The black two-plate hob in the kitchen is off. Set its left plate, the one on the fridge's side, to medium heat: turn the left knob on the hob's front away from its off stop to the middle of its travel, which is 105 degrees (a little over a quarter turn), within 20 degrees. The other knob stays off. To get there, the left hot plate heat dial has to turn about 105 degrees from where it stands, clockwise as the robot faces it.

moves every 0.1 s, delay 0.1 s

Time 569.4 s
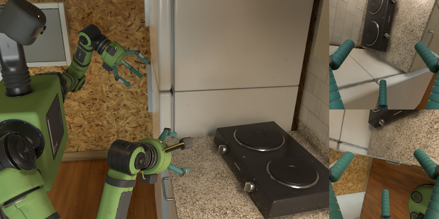C525 R500622437543549576569535437102e451652362 L473596526577556470443540428102e399618576

hold
L507502499498499503500
L519506496496498507500
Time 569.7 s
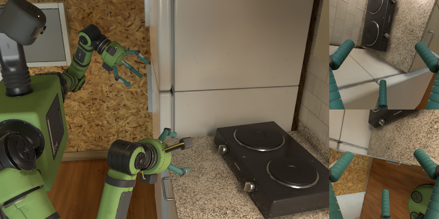C525 R500622437543549576569535437102e451652362 L473596526577556470443540428102e399618576

L533512494493498513500
L545520491490499517500
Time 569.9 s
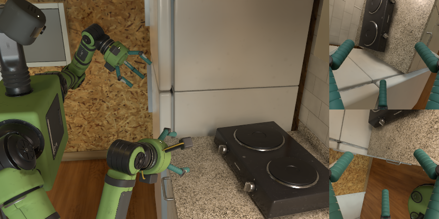C525 R499622438543549576569535437102e451652362 L477598525575559469442536427102e399615576

L549531492486501517500
L547542494483504515500
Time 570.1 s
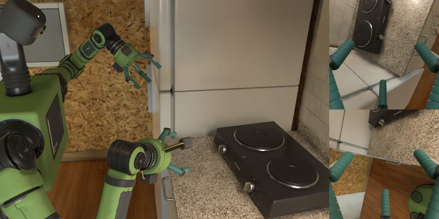C525 R500622437543549576569535437102e451652362 L485601523568565466439525425102e399605578

L538548497480505510500
L528549500477504504500
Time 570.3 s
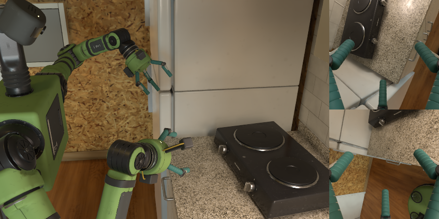C525 R500622437543549576569535437102e451652362 L492608521561567458435512425102e399594578

L518547501476502500500
L511543501475499498500
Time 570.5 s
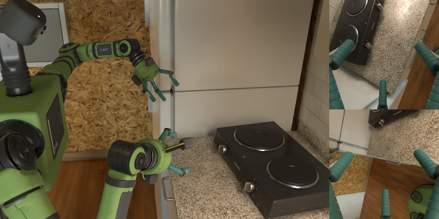C525 R500622437543549576569535437102e451652362 L497617521558563448433500426102e401593578

L508538501475496498500e491540498
L507534500476493499493e489536497
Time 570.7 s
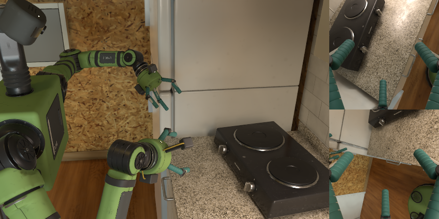C525 R500622438543549576569535437102e451652362 L499624521559554439433489426102e400599578

L508531500477491500500
L509528500478489501486
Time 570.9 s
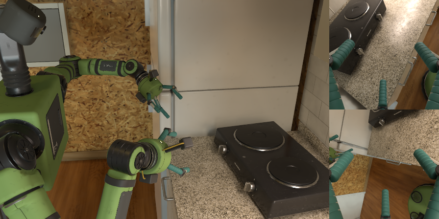C525 R500622437543549576569535437102e451652362 L500629521561545435436479426098e398605578

L510526499478488501500
L510524499479487501493
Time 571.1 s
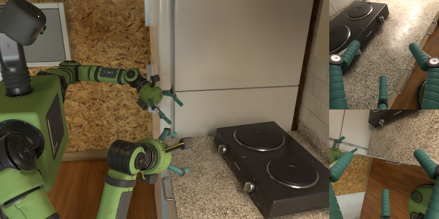C525 R500622437543549576569535437102e451652362 L501634521565537433441469425088e397611577

L511522499480485502500
L512521499481484503493
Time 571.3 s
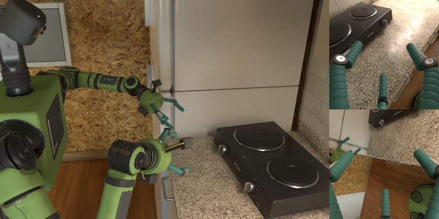C525 R500622438543549576569535437102e451652362 L503638521570529435447459426081e396617576

L514519498481484503500
L515519498482484503493
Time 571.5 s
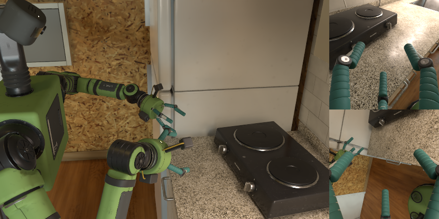C525 R500622437543549576569535437102e451652362 L505642521575523438455449426073e395621575

L516518498482483503500
L516518498483482503493
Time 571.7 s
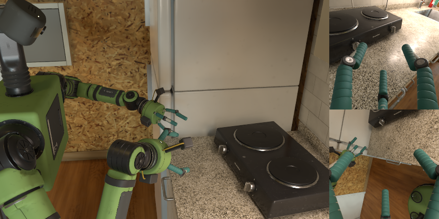C525 R500622437543549576569535437102e451652362 L508645520580518444463441428066e395626573

L517516497484481504500
L518515497484481504493
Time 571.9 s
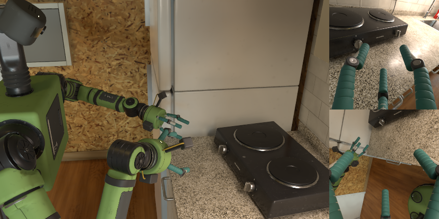C525 R500622438543549575569535437102e451652362 L511648520586515451472433431059e396628572

L518514498485480505500
L518516499486480505500
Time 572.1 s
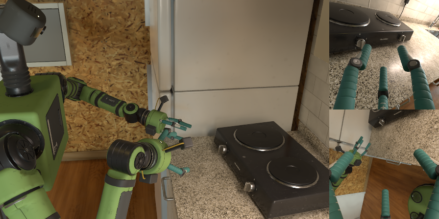C525 R500622437543549575569535437102e451652362 L514650519590512459481426435052e400627572

L519515499487480506500
L519516498488480506500
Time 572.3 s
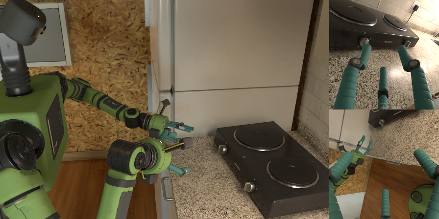C525 R500622437543549575569535437102e451652362 L517653519594512469491420440052e404628572

L520514497488479507500
L520514496488479508500
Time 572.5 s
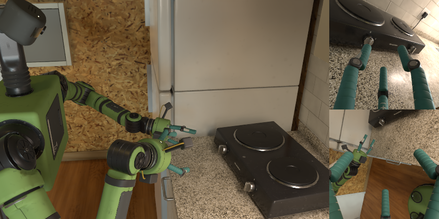C525 R500622438543549575569535437102e451652362 L520655519597514480500416446052e408632570

L520513496489479508500
L520513496489479508500
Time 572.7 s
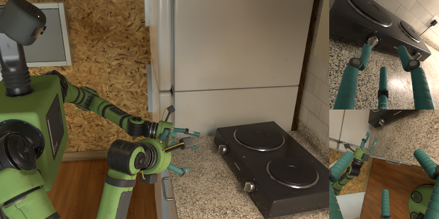C525 R500622437543549575569535437102e451652362 L524657518598517491511413453052e412636567

L519512496490479509500
L519511496490480510500
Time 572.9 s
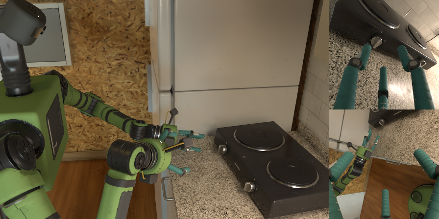C525 R500622437543549575569535437102e451652362 L527660517598521502520411460052e417641563

L516510496491482509500
L513508497493486508500
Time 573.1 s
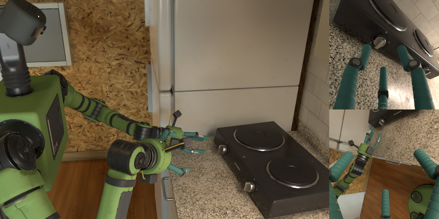C525 R500622437543549575569535437102e451652362 L530661517595527512530410468052e422645558

L508506498495490506500
hold
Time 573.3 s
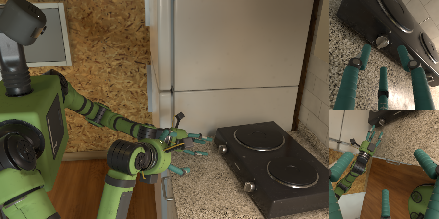C525 R500622437543549575569535437102e451652362 L533663516593532518536410474052e427648553

hold
hold
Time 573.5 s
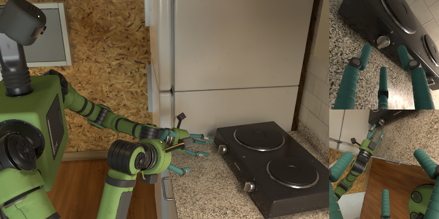C525 R500622437543549576569535437102e451652362 L533663516592535520539411477052e429649551

hold
L515506504501500496500
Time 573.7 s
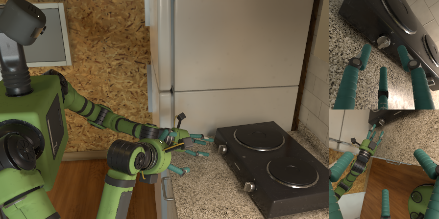C525 R500622437543549576569535437102e451652362 L533663516592535521539411477052e429649551

L529513507502500493500
L535515508
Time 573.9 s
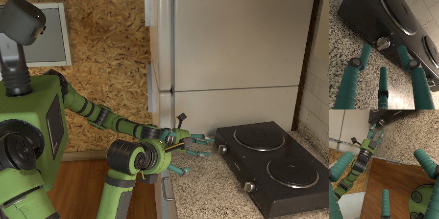C525 R499622437543549576569535437102e451652362 L535664517592532521537410477052e429649550

L532513507
L524508505
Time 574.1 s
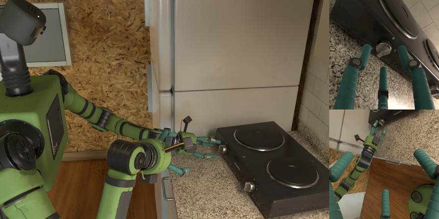C525 R500622437543549576569535437102e451652362 L542667518593529521534409476052e431651547

L516505504
L509502502
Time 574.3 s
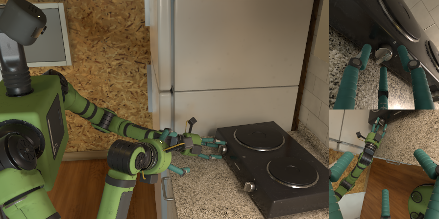C525 R500622437543549576569535437102e451652362 L546668519593529521533409476052e434651545

L505502501
L503501500
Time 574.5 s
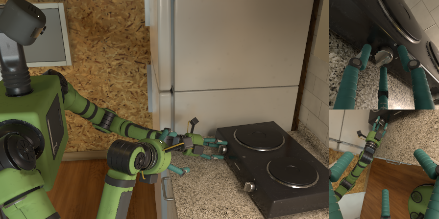C525 R500622437543549576569535437102e451652362 L547669519593529521533409476052e435651545

hold
hold
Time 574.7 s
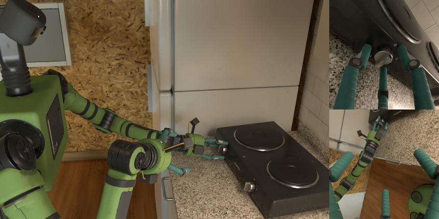C525 R500622437543549576569535437102e451652362 L548669519593529521533409476052e435651544

L500500500500500500472
hold
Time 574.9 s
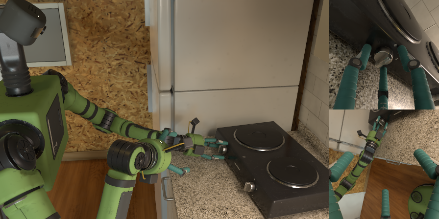C525 R500622437543549576569535437102e451652362 L548669519593529521533409476052e435651544

hold
hold
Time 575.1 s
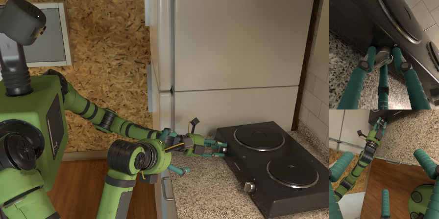C525 R500622437543549576569535437102e451652362 L548669519593529521534409476033e435651544

L500499500503501500500
L500499500516505503500
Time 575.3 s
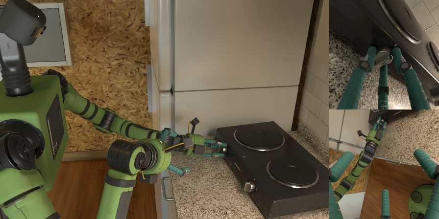C525 R500622437543549576569535437102e451652362 L548669519593529521534409476033e435651544

L500499500531510507500
L500499500547515511500
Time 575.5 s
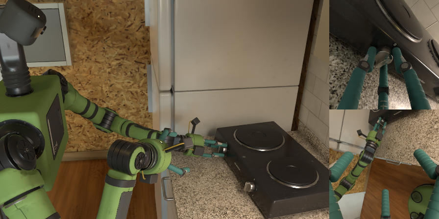C525 R500622437543549576569535437102e451652362 L548669519593529522535412466033e436650545

L500499500556518514500
L500499500561520515500
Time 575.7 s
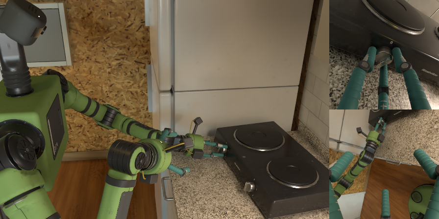C525 R500622438543549576569535437102e451652362 L548669519593528522536428440033e437648547

L500499500563521516500
L500499500564521516500
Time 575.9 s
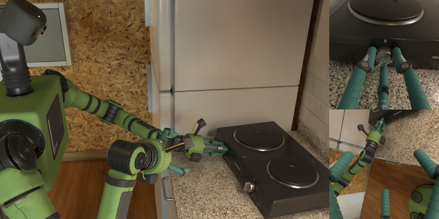C525 R500622438543549576569535437102e451652362 L548669519593528522533458415033e440643549

L500499500563520516500
L500499500558518515500
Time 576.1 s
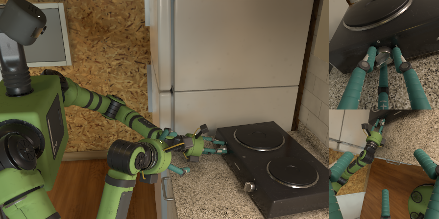C525 R500622438543549576569535437102e451652362 L548669519594528522524495403033e442639551

L500500501551517513500
L500500501534512509500
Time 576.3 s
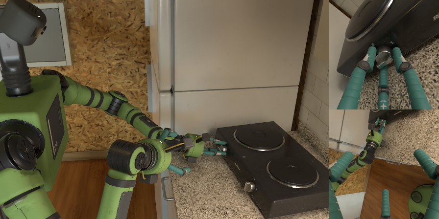C525 R500622437543549576569535437102e451652362 L548669519593529522514530406033e444635552

L500500501518507504500
hold
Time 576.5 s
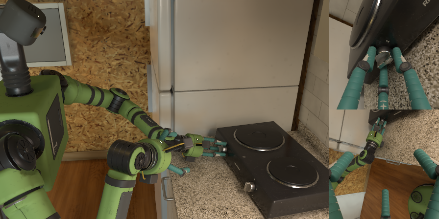C525 R500622437543549576569535437102e451652362 L548669519593529523506549413033e446633552

L500500501501503500500
hold
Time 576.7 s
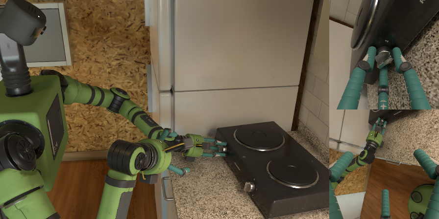C525 R500622437543549576569535437102e451652362 L548669519593528523506552415033e446632552

hold
L500500501499502500517
hold
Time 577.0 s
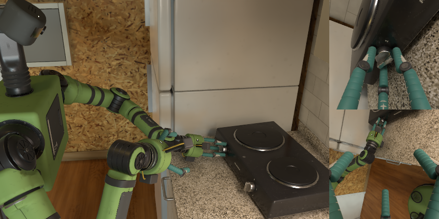C525 R500622437543549576569535437102e451652362 L548669519593528523505552415033e446632552

hold
L500500500
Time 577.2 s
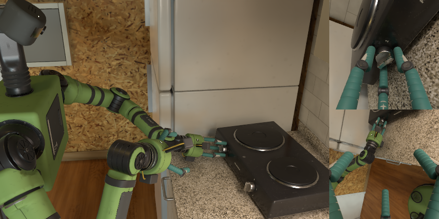C525 R500622437543549576569535437102e451652362 L548669519593528523505552415046e446632552

L494498498
L484495496e494495508
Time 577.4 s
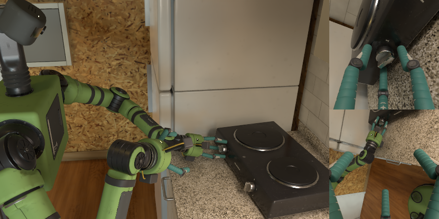C525 R500622438543549576570535437102e451652362 L548669519593528522504551414050e446632553

L469490493499501503500
L454482489498500508500
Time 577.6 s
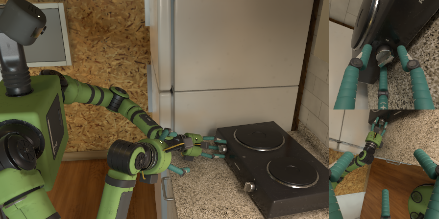C525 R500622437543549576569535437102e451652362 L546668519593529521504551414050e445631554

L446473487496500514500
L443467486495500519500
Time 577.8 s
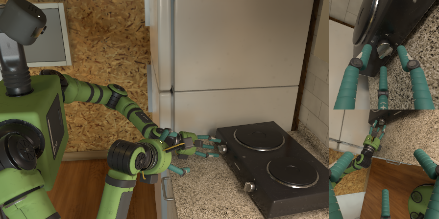C525 R500622437543549576570535437102e451652362 L539666517593532521502551414050e443629557

L453470489496500518500
L471481493
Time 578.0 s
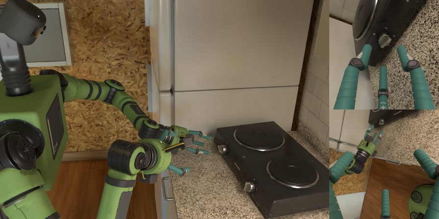C525 R500622437543549576570535437102e451652362 L529661515589541520497548412050e440625561

L487492497499500506500
L497498499
